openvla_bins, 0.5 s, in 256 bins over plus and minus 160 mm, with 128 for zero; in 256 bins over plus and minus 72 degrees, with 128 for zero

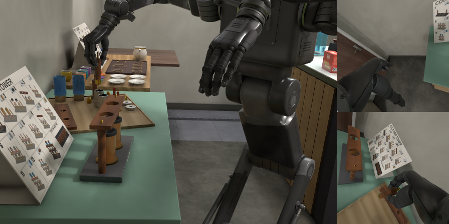R -262 -183 1369, -5 95 31, -66 21 -72, 14, tips 16 30 124, 24 59 125, 7 59 125, -10 42 56, -22 42 51. L 113 -59 775, -4 95 31, 69 -20 70, 96, tips 15 12 123, 21 -106 124, 4 -106 125, -13 -107 122, -28 -104 102. Base. Camera 528, 4 -95 -31

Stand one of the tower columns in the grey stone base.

147 145 37 128 128 128 0 128 128 128 128 128 128 128 128 128 128 128 128 128 128 128 128 128 128 128 128 128 255 128 128 128 128 128 128 128 128 128 128 128 128 128 128 128 128 128 128
